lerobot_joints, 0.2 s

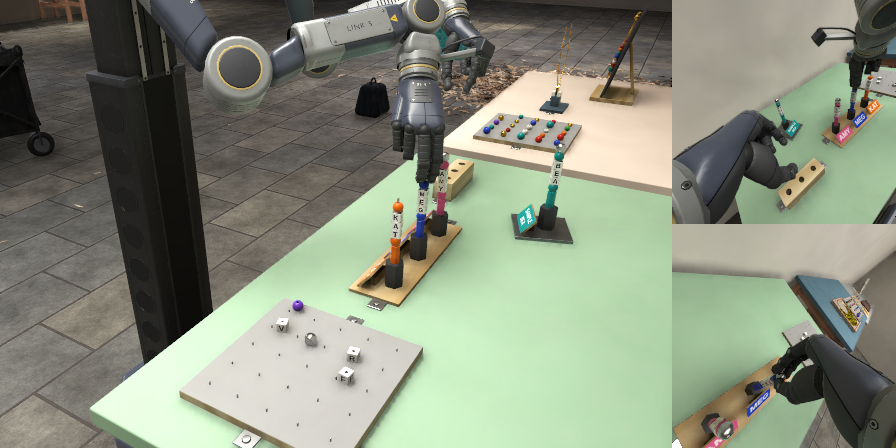R joints -16 46 -43 62 -6 -111 105, 522 -17 147, 0 0 -100, 47 -88 0, 6, tips 15 36 124, 24 57 125, 6 58 125, -10 42 56, -22 41 51. L joints 68 24 -35 95 62 -92 -30, 451 303 204, 1 -41 -91, -93 32 -15, 18, tips 15 -23 124, 15 -71 126, 6 -43 74, -10 -40 66, -21 -39 59. Torso joints 704. Base. Camera 824 -792 487, -45 76 -47, 86 51 0
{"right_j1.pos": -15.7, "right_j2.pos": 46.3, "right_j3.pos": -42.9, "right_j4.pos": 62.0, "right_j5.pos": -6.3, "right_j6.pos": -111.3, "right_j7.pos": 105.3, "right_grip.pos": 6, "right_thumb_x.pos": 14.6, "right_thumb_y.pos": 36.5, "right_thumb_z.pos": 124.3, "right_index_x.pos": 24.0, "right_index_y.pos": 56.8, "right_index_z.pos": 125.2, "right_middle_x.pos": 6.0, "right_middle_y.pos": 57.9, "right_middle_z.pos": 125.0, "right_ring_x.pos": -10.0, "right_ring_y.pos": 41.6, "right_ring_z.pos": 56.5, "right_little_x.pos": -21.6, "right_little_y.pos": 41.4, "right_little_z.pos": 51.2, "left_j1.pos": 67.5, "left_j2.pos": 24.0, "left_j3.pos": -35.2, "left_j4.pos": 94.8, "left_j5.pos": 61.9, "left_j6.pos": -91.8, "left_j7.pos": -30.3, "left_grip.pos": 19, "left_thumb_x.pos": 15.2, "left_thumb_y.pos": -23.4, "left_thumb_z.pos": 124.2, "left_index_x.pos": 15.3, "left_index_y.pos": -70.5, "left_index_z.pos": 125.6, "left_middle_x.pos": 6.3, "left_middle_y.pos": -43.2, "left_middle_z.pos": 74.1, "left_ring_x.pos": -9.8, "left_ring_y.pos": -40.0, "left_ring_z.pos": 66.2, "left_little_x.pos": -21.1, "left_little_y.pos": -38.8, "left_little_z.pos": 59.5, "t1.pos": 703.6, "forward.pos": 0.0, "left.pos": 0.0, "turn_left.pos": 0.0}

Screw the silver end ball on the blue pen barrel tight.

{"right_j1.pos": -17.8, "right_j2.pos": 47.9, "right_j3.pos": -40.5, "right_j4.pos": 58.4, "right_j5.pos": -5.8, "right_j6.pos": -113.2, "right_j7.pos": 109.9, "right_grip.pos": 0, "right_thumb_x.pos": 16.1, "right_thumb_y.pos": 45.8, "right_thumb_z.pos": 121.4, "right_index_x.pos": 22.4, "right_index_y.pos": 52.2, "right_index_z.pos": 123.5, "right_middle_x.pos": 5.6, "right_middle_y.pos": 54.1, "right_middle_z.pos": 123.1, "right_ring_x.pos": -10.1, "right_ring_y.pos": 41.7, "right_ring_z.pos": 56.4, "right_little_x.pos": -21.4, "right_little_y.pos": 41.7, "right_little_z.pos": 50.8, "left_j1.pos": 67.5, "left_j2.pos": 24.0, "left_j3.pos": -35.2, "left_j4.pos": 95.0, "left_j5.pos": 61.9, "left_j6.pos": -91.9, "left_j7.pos": -30.2, "left_grip.pos": 19, "left_thumb_x.pos": 15.1, "left_thumb_y.pos": -23.0, "left_thumb_z.pos": 124.1, "left_index_x.pos": 14.9, "left_index_y.pos": -69.9, "left_index_z.pos": 124.8, "left_middle_x.pos": 6.3, "left_middle_y.pos": -43.3, "left_middle_z.pos": 74.3, "left_ring_x.pos": -9.9, "left_ring_y.pos": -40.0, "left_ring_z.pos": 65.9, "left_little_x.pos": -20.8, "left_little_y.pos": -38.8, "left_little_z.pos": 59.5, "t1.pos": 703.5, "forward.pos": 0.1, "left.pos": 0.0, "turn_left.pos": 0.0}
